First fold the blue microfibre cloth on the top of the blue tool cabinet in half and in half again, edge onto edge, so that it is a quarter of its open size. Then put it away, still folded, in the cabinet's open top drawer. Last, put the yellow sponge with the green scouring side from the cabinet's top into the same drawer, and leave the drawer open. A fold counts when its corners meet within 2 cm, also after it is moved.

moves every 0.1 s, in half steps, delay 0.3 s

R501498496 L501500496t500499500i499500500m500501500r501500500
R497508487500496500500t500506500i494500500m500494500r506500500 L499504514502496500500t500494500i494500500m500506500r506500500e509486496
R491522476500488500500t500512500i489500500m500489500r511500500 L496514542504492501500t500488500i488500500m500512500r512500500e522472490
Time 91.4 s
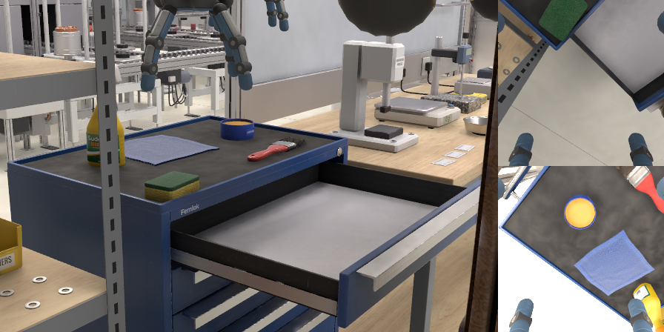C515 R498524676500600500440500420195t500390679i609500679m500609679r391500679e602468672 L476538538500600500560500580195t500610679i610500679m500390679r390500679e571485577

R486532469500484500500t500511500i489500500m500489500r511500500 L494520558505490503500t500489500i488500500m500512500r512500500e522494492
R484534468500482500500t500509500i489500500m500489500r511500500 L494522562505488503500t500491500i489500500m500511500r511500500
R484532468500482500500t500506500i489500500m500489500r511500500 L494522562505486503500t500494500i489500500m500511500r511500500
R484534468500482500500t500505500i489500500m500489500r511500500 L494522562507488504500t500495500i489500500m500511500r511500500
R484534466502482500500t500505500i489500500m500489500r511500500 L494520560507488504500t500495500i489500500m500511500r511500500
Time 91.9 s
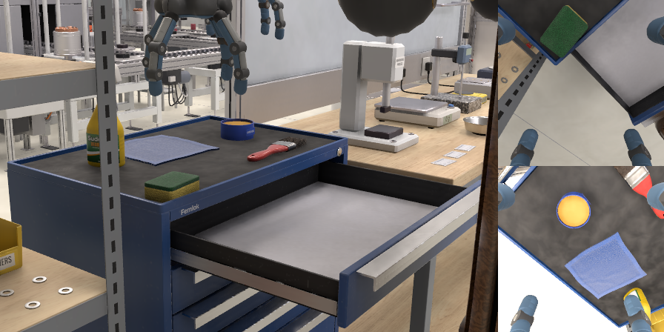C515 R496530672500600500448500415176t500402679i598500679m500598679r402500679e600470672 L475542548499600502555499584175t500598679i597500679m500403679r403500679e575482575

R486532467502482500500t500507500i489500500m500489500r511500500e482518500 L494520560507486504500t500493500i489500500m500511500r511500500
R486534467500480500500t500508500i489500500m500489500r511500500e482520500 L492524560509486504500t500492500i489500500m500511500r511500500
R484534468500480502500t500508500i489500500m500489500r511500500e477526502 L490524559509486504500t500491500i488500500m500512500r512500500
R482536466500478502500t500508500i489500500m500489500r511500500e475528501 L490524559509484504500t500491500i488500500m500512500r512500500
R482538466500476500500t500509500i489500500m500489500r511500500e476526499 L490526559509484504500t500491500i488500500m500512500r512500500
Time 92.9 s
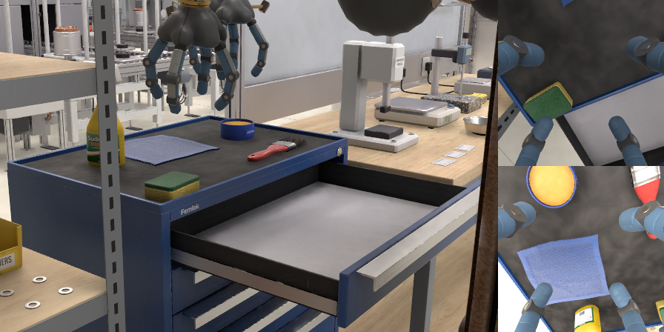C515 R486552655500600500486500401120t500425679i565500679m500565679r435500679e589482673 L469556585491599513527490596118t500574679i563500679m500437679r437500679e580494575

R491520482t500512500i487500500m500487500r513500500 L490514518505498505500t500488500i487500500m500513500r513500500
R491520482500498500500t500513500i487500500m500487500r513500500 L490516520507498504500t500487500i487500500m500513500r513500500
R489520483500496500500t500513499i487500499m500487499r513500499 L490516520507498504500t500487500i488500500m500512500r512500500
R489522483500496500500t500513499i487500499m500487499r513500499 L488516518507498504500t500487500i494500500m500506500r506500500
R489522482500496500500t500513500i494500500m500494500r506500500 L490516518507498504500t500487500i495500500m500505500r505500500
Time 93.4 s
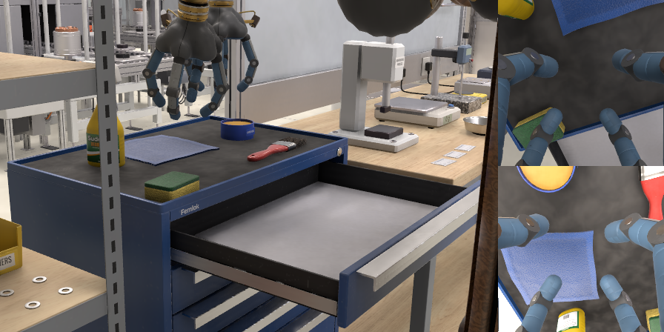C515 R483560650500600500496500400084t500443679i546500679m500546679r454500679e585487672 L466561594486597519522485596081t500556679i545500679m500455679r455500679e579499575

R490522480502496500500t500512500i495500500m500495500r505500500 L490516518507498506500t500496499i493500498m500507498r507500498
R491522482502496500500t500511500i496500500m500496500r504500500 L490516520507498506500t500488494i479500491m500521491r521500491
R491522482500496500500t500503499i493500498m500493498r507500498e485512495 L490516518507498504500t500496500i500500499m500500499r500500499
R489522482500496500500t500511495i479500491m500479491r521500491e483510494 L489518516507498504500t500491497i491500496m500509496r509500496
R489522482500494500500t500504500i499500500m500499500r501500500 L489518516507498506500t500505503i511500505m500489505r489500505
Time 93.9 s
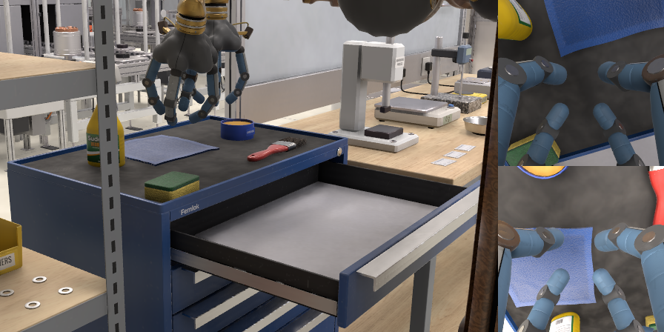C515 R480567646500600500500500400051t500463679i533500679m500533679r467500679e581492671 L462566600482595524521479596053t500539679i533500678m500467678r467500678e579502575

R489524483500494502500t500508497i491500496m500491496r509500496 L489518516509498506500t500501501i503500502m500497502r497500502
R491526482500494502500t500515493i482500489m500482489r518500489 L489520514509498506500t500503502i509500503m500491503r491500503
R493524484500494500500t500497501i505500502m500505502r495500502 L489518512509498506500
R495518487t500501500i499500500m500499500r501500500 L493514507507498504500
Rt500490507i517500509m500517509r483500509 L496506499
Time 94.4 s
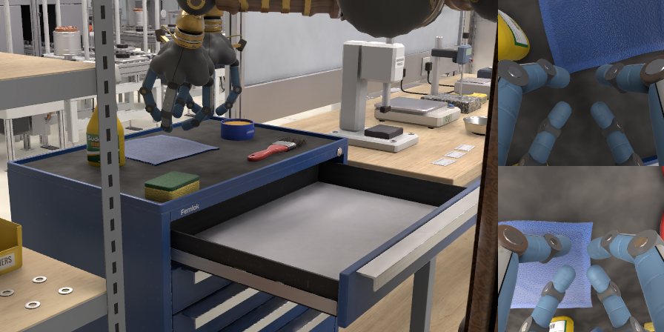C515 R477574642500600500505500400028t500473676i521500675m500521675r479500675e577495670 L459572606478593531520474594046t500535678i531500678m500469678r469500678e578506575

Rt500496503i511500505m500511505r489500505 L499500496502500502500
hold
hold
hold
hold
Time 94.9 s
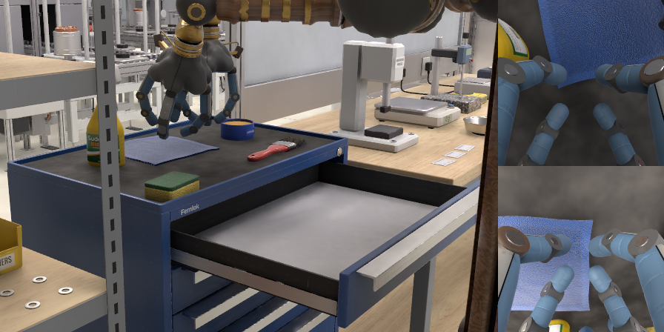C515 R476577640500600500507500400037t500471679i527500678m500527678r473500678e575498670 L457575608475591534520470594051t500535678i535500679m500465678r465500678e579509575

R501496496 L501496496
R501496494 L501496494
hold
hold
L498502500
R499502496502498500500 L483518511
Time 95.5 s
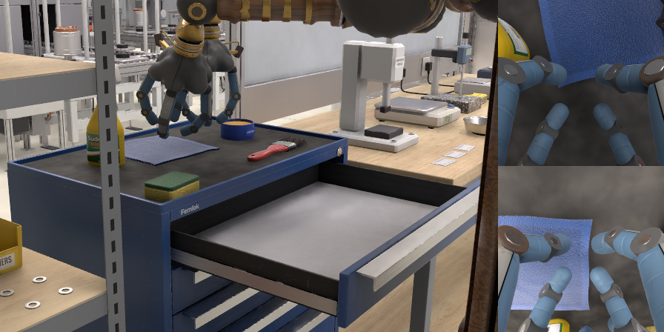C515 R476577640500600500507500400039t500471679i529500679m500530679r471500679e575498670 L457574608475591534520470593051t500535678i535500679m500465678r465500678e579509575

R499506494 L467538522
R497508493 L463548523502498498500
R497506493 L467550520
L482538511
L496528501
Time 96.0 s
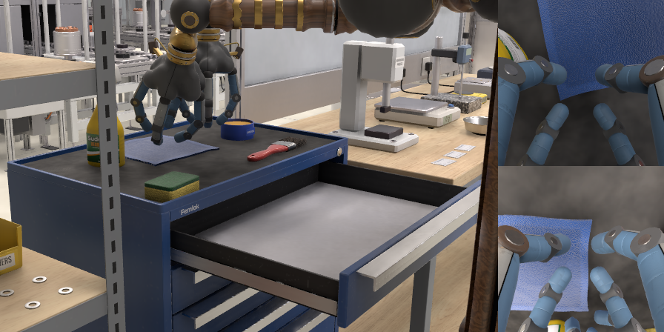C515 R476578639500600501508501400039t500471679i529500679m500530679r471500679e575498670 L452580611475591534519471594051t500535678i535500679m500465678r465500678e575512576

L502522498
R501498496 L501520496
L500512498
Lr500500501
Lm499499501r499499501
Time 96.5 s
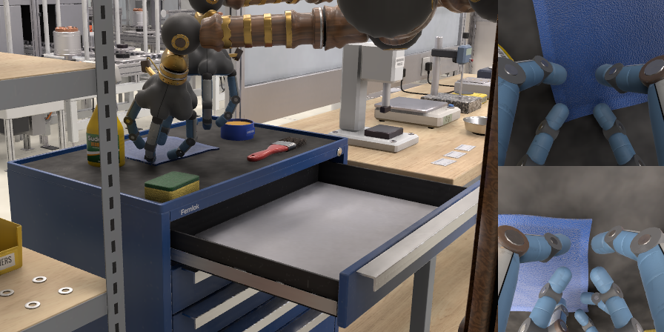C515 R475578639500600501508501400039t500471679i529500679m500530679r471500679e574498670 L449590614475591534519470593051t500535678i535500679m500465678r465500678e570518577

Lm499498501
Lt500498500i498500500m499499501r500499501
L501504496t500496500i496500500m499502501r503499501
Lt500496500
Lt500496500i496500500m499502501r503499500
Lt500496500i496500500m499502501r504499500
Lt500496500i496500500m499502501
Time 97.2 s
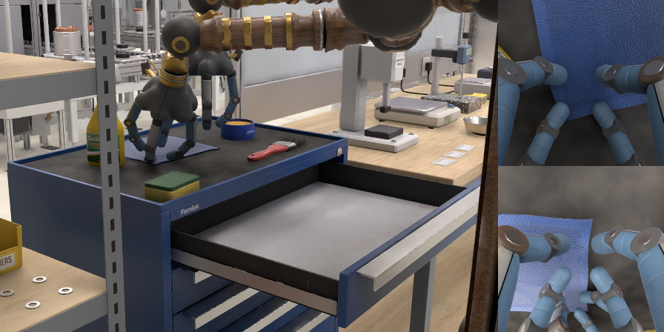C515 R475579639500600500508500400039t500471679i529500679m500530679r471500679e574499669 L449590614475591534519470593046t500534679i534500679m501468677r468501678e570518577

Lt500496500i496500500m499502501r503499501
Lt500496500i495500500m499502501r503500501
Lt500496500i495500500m499503501r503500501
Lt500496500i495500500m499503501r504500500
Lt500496500i495500500m499503501r504499500
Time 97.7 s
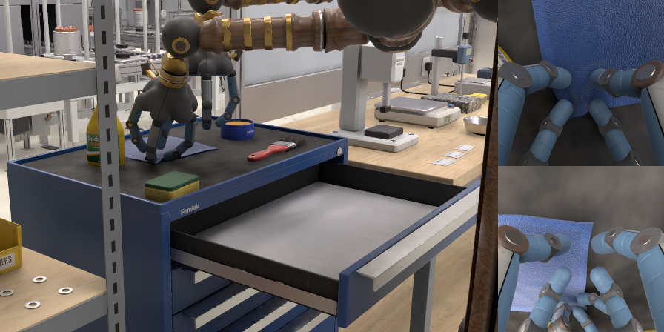C515 R475579639500600500508500400039t500471679i529500679m500530679r471500679e574499669 L449591614475591534519470593034t500527679i528500679m501473678r474500678e570519577

Lt500496500i495500500m499504500r505499500
Lt500496500i495500500m499504500
Lt500496500i495500500m500504500r504500500
Lt500496500i495500500m500504501r505500500
Lt500496500i495500499m500504500
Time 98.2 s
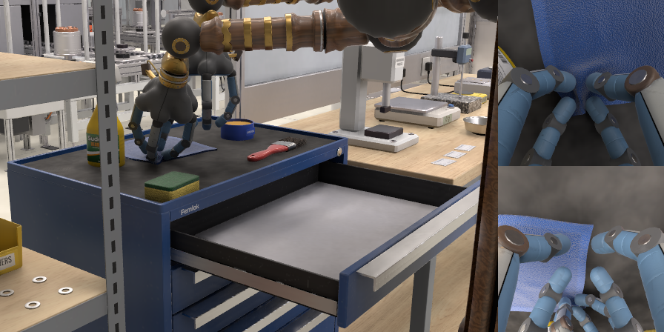C515 R475579639500600500508500400039t500471679i529500679m500530679r471500679e574499669 L449591614475591534519470593022t500521679i521500679m500479678r480500679e570519577

Lt500496500i494500500m500504500r505500500
Lt500496500i495500500m499505500r506499500
L498500498t500495500i495500500m499505500
L498502500t500495500i494500499m498506499r507499499
Lt500495500i493500500m498508499r509499500
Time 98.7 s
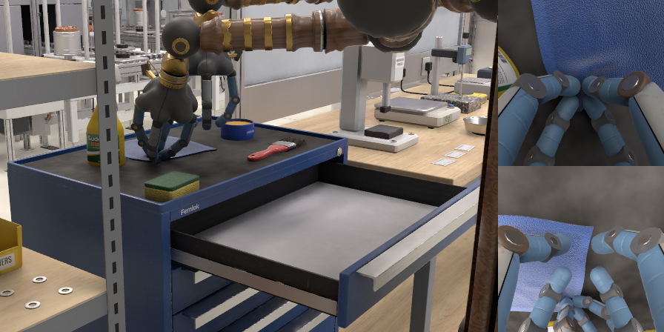C515 R475579639500600500508500400039t500471679i529500679m500530679r471500679e574499669 L449591614475591534519470593011t500515679i514500679m501484679r485501679e570519576

Lt500493499i492500501m498508498r510498500
L500504498t500492499i491500500m497503498r504498498
Lt500490499i490500497r503498496
Lt500486495i484500492m497516492r516498492
Lt500477485i466501480m497533481r536498481
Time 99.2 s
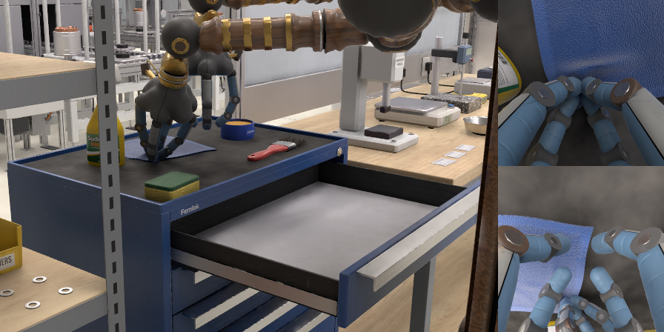C515 R475578639500600501508501400039t500471679i529500679m500530679r471500679e574499669 L449591614475590535519469593007t500512681i511500683m503486682r489502683e570519577

Lt500467474i451502464m498547466r552499466
Lt500463471i447501458m497552459r556499458
Lt500463472r555498457
hold
Lr554498457
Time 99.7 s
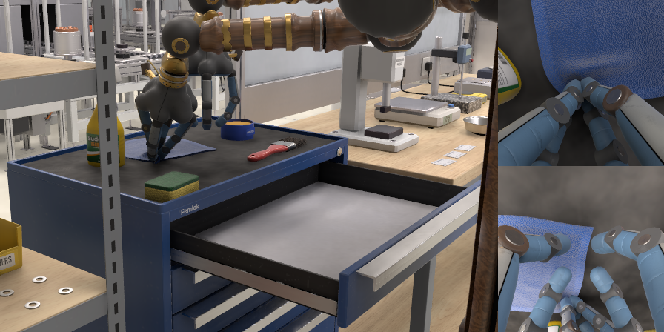C515 R475579639500600500508500400039t500471679i529500679m500530679r471500679e574499669 L449591614475590535519469593004t500511682i507500682m503487682r491502683e570519577

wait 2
R494528491e488512498
R488556487e481528492
R490554490
R495536495
R501526496
R503522496
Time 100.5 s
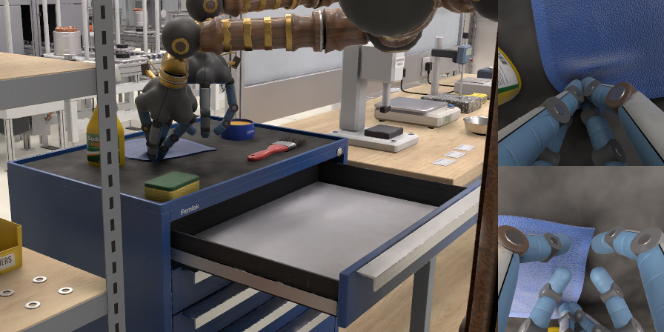C515 R474585637500600500508500400039t500471679i529500679m500530679r471500679e572501669 L449591614475590535519469593004t500511682i506500682m503488682r492502683e569519577

R500512498
hold
hold
Rt500502501i497500500m500497500r502500500
R500502498t500504500i495500500m500495500r504500500
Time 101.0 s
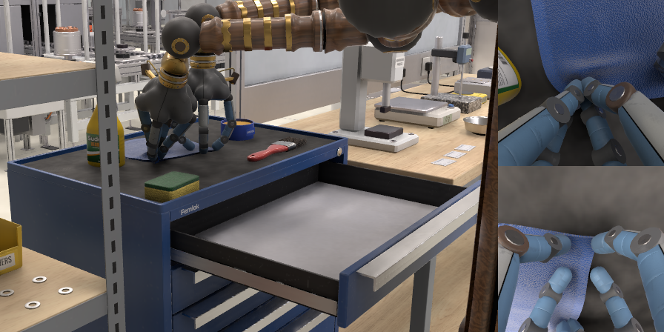C515 R473592637500600501508501400039t500471678i529500679m500530679r471500679e571506668 L449591614475590535519469593004t500511682i506500682m503488682r492502683e570519577

Rm500495500r504500500
R501504496t500505500i495500500m500495500r504500500
Ri495500500m500495500r504500500
Rt500504500i495500500m500494499r504500500
Rt500504500i495500500m500494499r504500500
Rt500504500i495500500m500495499r504500500
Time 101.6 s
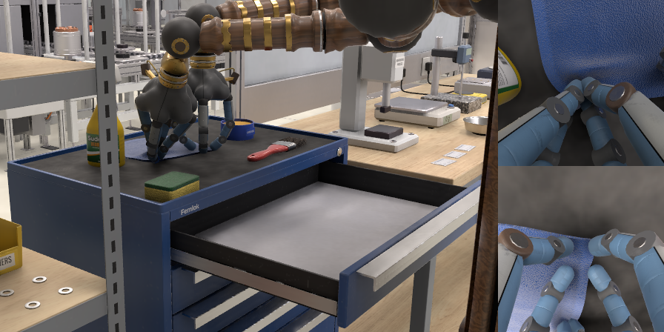C515 R473593637500600501508501400030t500476678i524500679m500525679r475500678e571506668 L449591614475590535519469593004t500511682i506500682m503488682r492502683e569519577

Ri495500500m500496500r504500500
Rt500503500i495500500m500496500r504500500
Rt500503500i495500500m500496500r504500500
R503504496t500504501i495500500m500495500r505500500
Rt500504501i495500500m500495500
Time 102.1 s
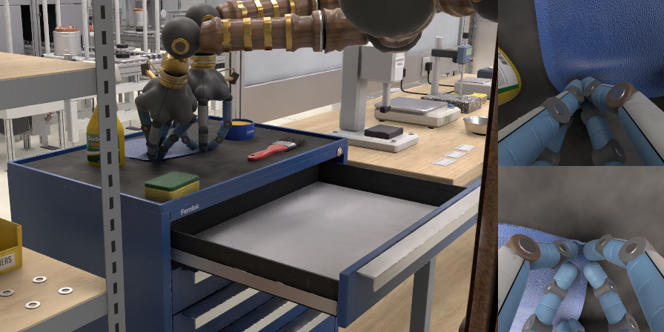C515 R473592637500600501508501400016t500482678i517500679m500518678r480500679e571506668 L449591614475590535519469593004t500511682i506500682m503488682r492502683e569519577

Rt500505500i499500499m500494500r505499500
Rt500500499m500493499r507499499
R501506496m500492499
Rt500503499i497499499m500493499r504499498
R502504498t500515493i481499489m499480487r519500488
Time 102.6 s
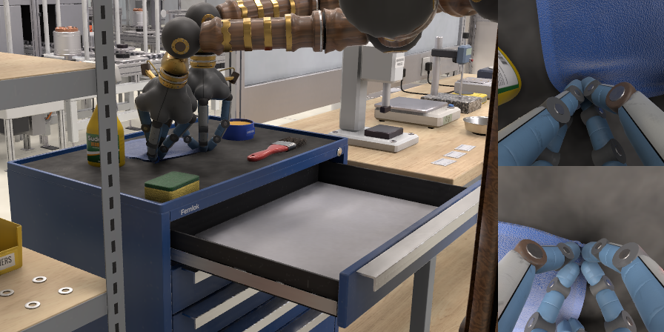C515 R473592637500600501508501400009t500485680i514501680m500514680r483501680e571506668 L449591614475590535519469593004t500511682i506500682m503488682r492502683e569519577

Rt500526485i466500477m499466473r534501475
Rt500533477i457499465m499456461r544501464
hold
R503504496t500530478m498458463
hold
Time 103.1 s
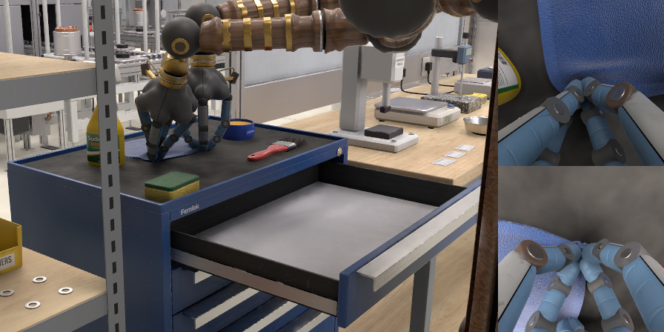C515 R473592637500600501508501400003t500487679i513502679m502510680r486500679e571506668 L449591614475590535519469593004t500511682i506500682m503488682r492502683e569519577

hold
R502496498 L499496496
R502486498 L499488496
R503474496 L501476496
R503462496 L501462496
R501452496e498476500 L501450496
R500448498r542500465e498472500 L501448496
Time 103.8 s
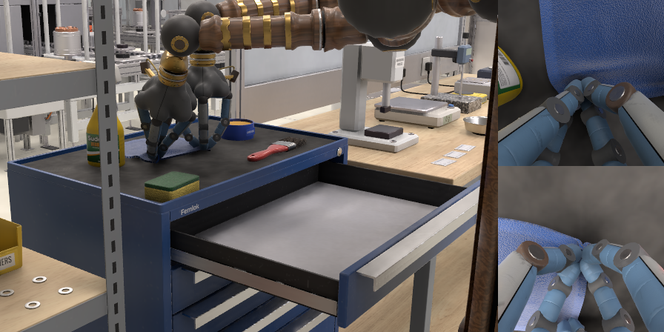C515 R473591637500600500508500400002t500488679i513502679m502510680r486500679e571506668 L449590614475591534519470593004t500511682i506500682m503488682r491502683e569518577

R500466498e496484499 L500468498
Re498500500 L500490498
hold
hold
R501498496
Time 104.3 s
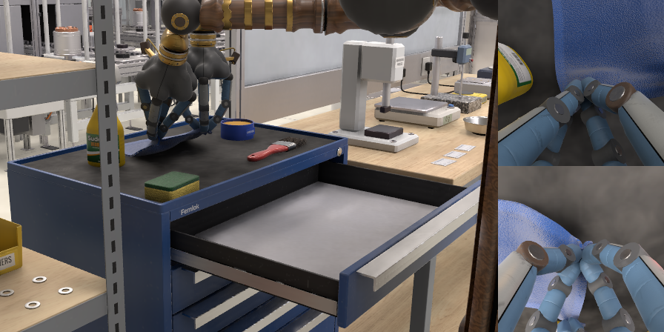C515 R474580637500600501508501400002t500488679i513502679m502509679r486500679e572499669 L449579614475591535519469593004t500511682i506500682m503488682r491502683e570512577

hold
hold
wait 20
R509464506500496500500 L514456503500498500500
R517430516500494500500 L527412509500494500500
R521416518500494500500e521456506 L531396508500492500500
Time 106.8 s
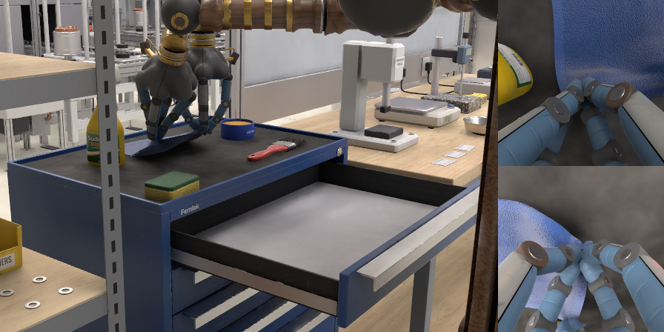C515 R473580637500600500508500400002t500488679i513502679m502509679r486500679e572499669 L449579614475591535519469593004t500511682i506500682m503488682r491502683e570512577

R518418514500494500500e518456504 L529400508500494500500
R510420510500496500500e510460500 L517410506500496500500
R505424505500496500500 L511420504
R505426505 L508426502498498500500
R505430505500498498500 L506432501
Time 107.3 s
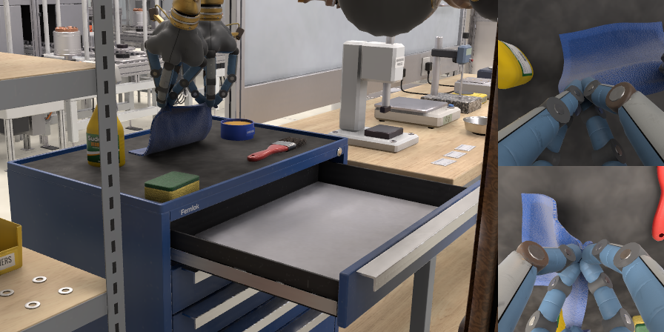C515 R477564642499600500512500401002t500488679i513502679m502509679r486500679e577490670 L455559617473590534514469594004t500511682i506500682m503488682r491502683e576501576

R494464511e491482494 L494466509500498500500
R476502518 L478502516
R465524521 L465526521
R463534523 L460534525
R462536525 L460534527
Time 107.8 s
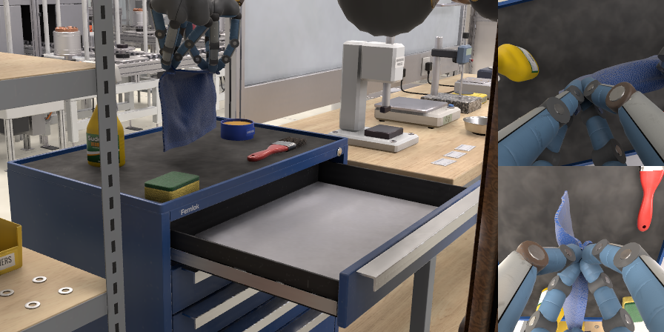C515 R478546644499600500515500401002t500488679i513502679m502509679r486500679e578482669 L456541619473591532512470595004t500511682i506500682m503488682r491502683e577491576

R462534525e469524490 L460534527
R460536527e464524487 L460538527
R458540528e460528484 L460542527
R458548528e461530482 L458548528
R458552528 L460554527
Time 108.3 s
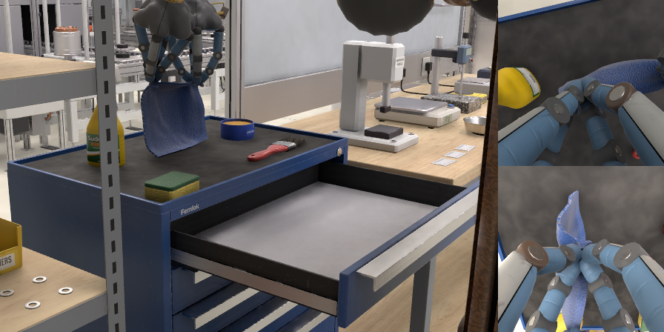C515 R467556652500600500515500401002t500488679i513502679m502509679r486500679e570487667 L445550627473591532512470595004t500511682i506500682m503488682r491502683e566496579

R458552528 L462556525
R465550523 L469552520
R481532512 L484532509
R496508501
L503496495
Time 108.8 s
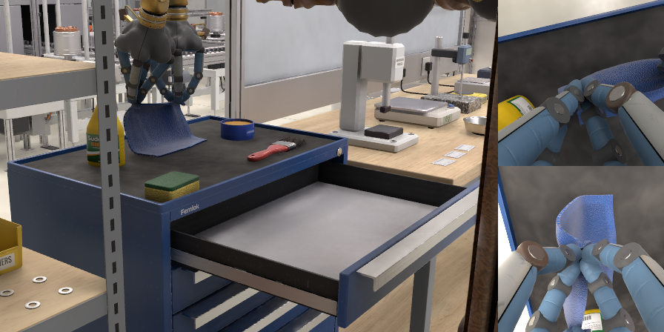C515 R455569661501600500515499401002t500488679i513502679m502509679r486500679e559496662 L434564636473591532512470595004t500511682i506500682m503488682r491502683e553503581

hold
hold
hold
hold
R499498496 L499500496
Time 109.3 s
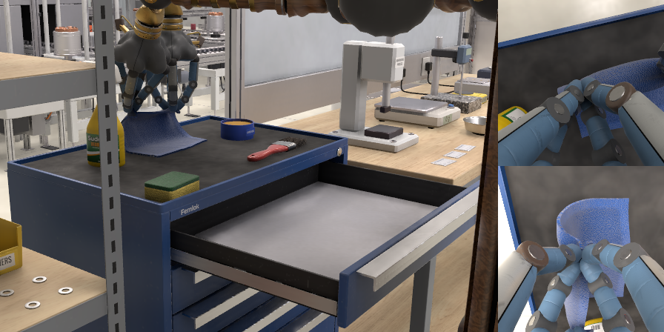C515 R453573663500600500515500401002t500488679i513502679m502509679r486500679e557498661 L432568637473591532512470595004t500511682i506500682m503488682r491502683e550506581

L499498496
R501498496
hold
hold
hold
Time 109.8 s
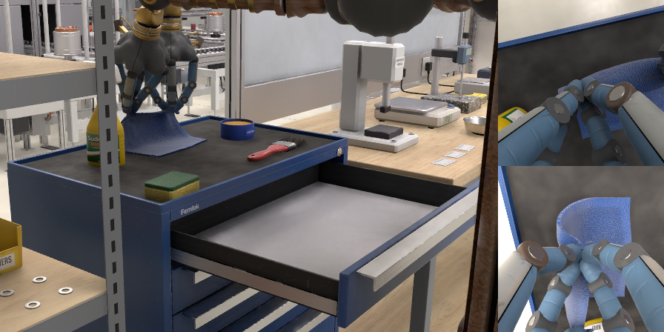C515 R452574663500600500515500401002t500488679i513502679m502509679r486500679e557498661 L431569637473591532512470595004t500511682i506500682m503488682r491502683e550506581

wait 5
R522516492502494500500 L524522491502494500500
R541536488502488500500e535516519 L546544483502490500500
R549540492500488502500 L556550485500490500500
R544536495500490502500 L552548486500490500500
R534536493500492500500 L540550486500492500500
R526534491 L529546488500494500500
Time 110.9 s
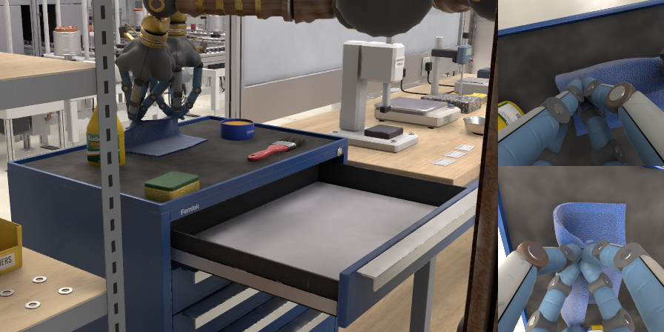C515 R456578662500600501519501402002t500488679i512502679m502509679r486500679e561500663 L436574635472590532508469595004t500511682i506500682m503488682r491502683e556509580

R518530489500498500500 L520536490
R514526491 L515528489
R509514494e498506500 L508514491
hold
R500496498
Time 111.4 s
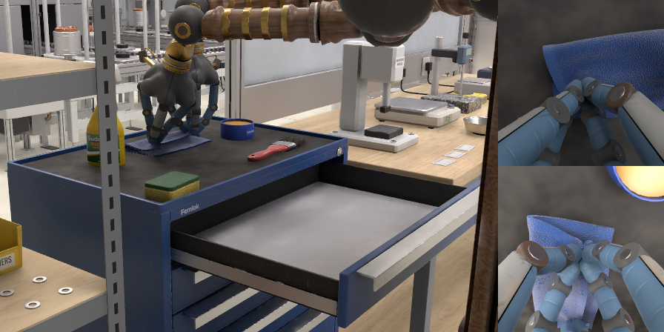C515 R465588660499600501525501403002t500488679i512502679m502509679r486500679e570505667 L446587633469590530502469595004t500511682i506500682m503488682r491502683e567517577

L500498498
hold
hold
R503496496 L501496496
L503496496
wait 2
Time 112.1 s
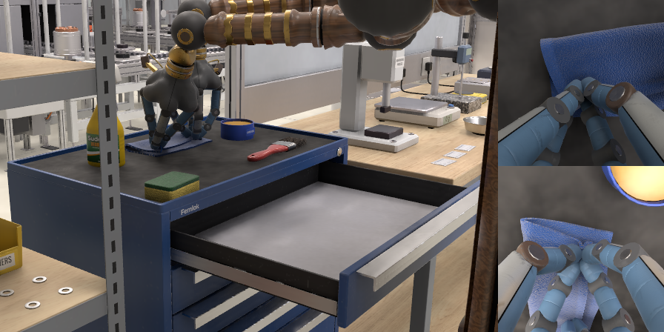C515 R466590660499600501525501403002t500488679i512502679m502509679r486500679e570506668 L447589632470590530502469595004t500511682i506500682m503488682r491502683e568518577

hold
R500498498500500498500 L499498496i449500459m497548460
R502500500t500523482i466498472m498466471r535500472 L495498493t500472480i458500468m497542467r544498468
Rt500504493i489498489m498491488r512500489 L496498491500498500500t500492490i485500487m497515486r518498486
R504498503t500485499i513498499m498516498r488500498 L496500491t500515496i518500496m497484499r485498496
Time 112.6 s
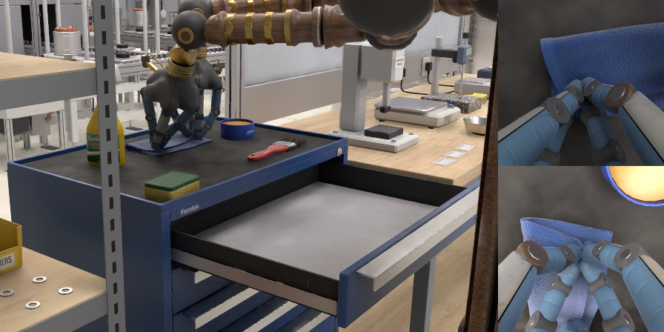C515 R466590660499600501525501403002t500488679i512502679m502509679r486500679e571506668 L448589632470590530502469595004t500511682i506500682m503488682r491502683e568518577

R505496503t500480501i520498501m498523500r482500500 L498498491t500519498i526499499m497479498r479497495
R504498503t500479503i522499503m499526503r479500502 L498498491i532499500m496477499r474496496
Rt500490502i513500503m500514503r487500503 Lt500510501i518499501m499486500r480499500
R501498496t500498500i504500501r496500501 Li506500499m500495500r492500501
Rt500502500m500499501 Li499500499m500500501
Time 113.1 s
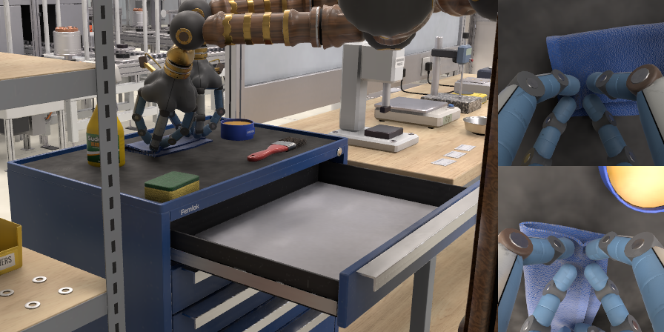C515 R467590661500600501525501403032t500472678i525500677m500524677r475500677e571506668 L446589631469590530501469595032t500526679i522500679m501475679r479500678e567518577

Rt500502499i497500499m500499499 Lr502500501
Rt500506498i491500497m500492497r508500497 L501498496m500501501
Rt500510496i485500494m500486494r514500494 Li499500500r501500500
Rt500509496i487500494r513500494
Rt500496502i507500503m500505503r494500503
hold
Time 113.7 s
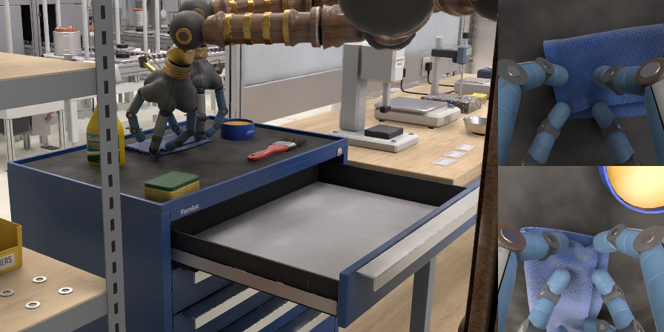C515 R467590661500600501525501403043t500469678i531500678m500531678r469500678e571506668 L446589631469590530501469595045t500532679i533500679m500468679r467500679e567518577

Ri511500505
Rt500497501
Rm500502500 Lm501500500
R500488498 L501490496
R500464498 L506466493
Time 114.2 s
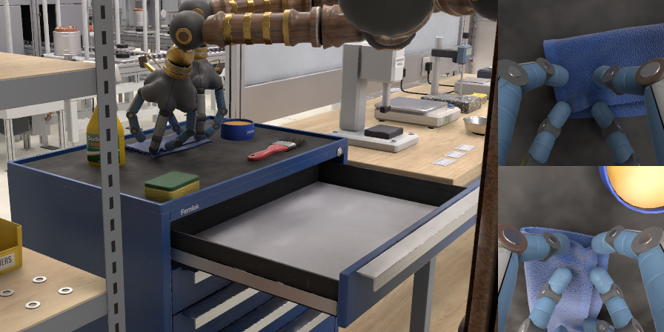C515 R467590661500600501525501403042t500469679i531500679m500530679r469500679e571506668 L446589631469590530501469595044t500532679i532500679m500468679r468500679e567518577

R501438496 L511442484
R501422496e496462499 L520428471m499500500e502484502
R501428496e495462497 L521436468e516468499
R501462496 L513468478e508468502
R500492498 L504492493
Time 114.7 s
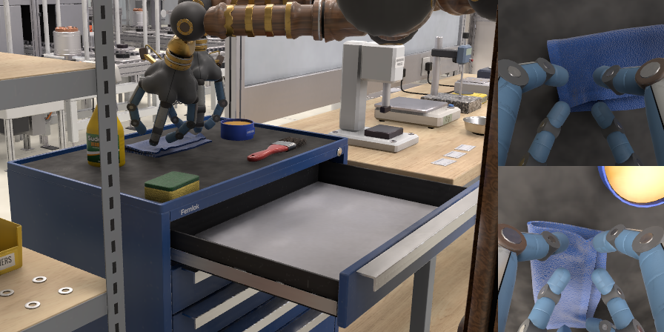C515 R467583661499600501525501403045t500468679i532500679m500532679r468500679e571502668 L447582629469590530501469595045t500532679i532500679m501468679r468500679e569514577

hold
hold
hold
R503496495
L503496496
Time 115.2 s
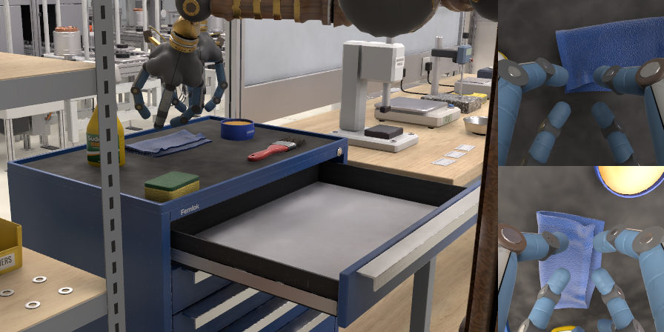C515 R467574661500600501525501403045t500468679i532500679m500532679r468500679e571497668 L450574625469590530501469595045t500532679i532500679m500468679r468500679e573509577

L503496496
hold
R501498496
hold
Rt500502500i498500500m500499500r502500500 Lt500498500i499500500m500502500r502500500
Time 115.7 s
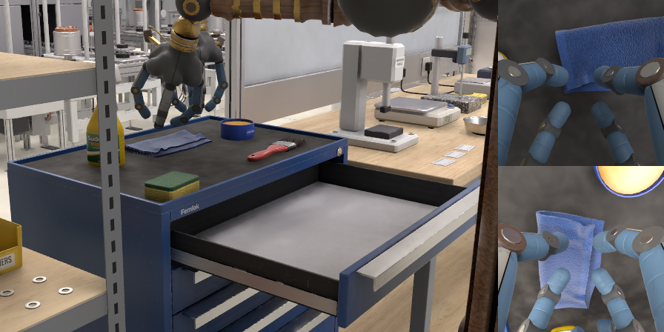C515 R467574661500600501525501403045t500468679i532500679m500532679r468500679e572497668 L450574625469590530501469595045t500532679i532500679m500468679r468500679e573509577

R501506496t500507500i492500500m500493500r508500500 L496506499t500492500i493500500m500508500r507500500
R501516496t500512500i487500500m500488500r512500500 L491518502t500488500i488500500m500513500r512500500
R501522494t500512500i487500500m500488500r513500500 L487524505t500487500i488500500m500513500r512500500
R501522494i493500499m500489500r506500499 L487522505t500494500i489500500m500507500r511500500
R503522495t500505500i494500499m500494500r506500499 L489522504t500495499i494500499m500506499r506500499
R503522495t500502499i496500498m500497498r504500498 L489522504m500504498r503500498
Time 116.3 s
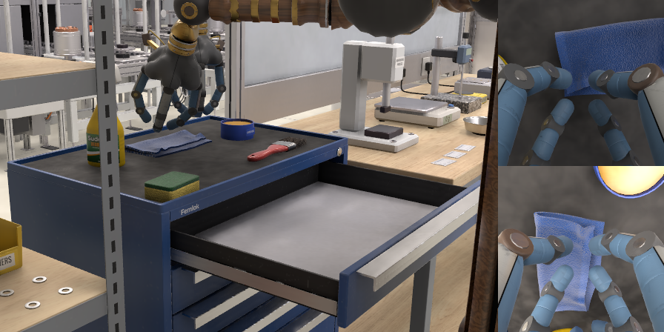C515 R467576661500600501525501403029t500477679i523500680m500525679r476500680e571498668 L449576626469590530501469595027t500523679i525500679m500476680r475500679e572510577

R501524494t500509495i485500493m500488492r515500493e495516497 L491524504t500491496i490500494m500513494r511500494
R501524496t500501500i499500500m500499500r501500500e495514497 L493524503t500499500i499500500m500502499r501500500
R501522496500500500500t500506497i491500495m500490495r508500495e495516497 L496524499t500495497i491500495m500509495r509500496
R501520496t500502499i497500498m500495498r503500498e495518497 L498522498t500491494i484500491m500515490r516500491
R501516496t500498501i504500502m500503502r496500502e495514497 L498514498t500502501i502500501m500498501r498500501
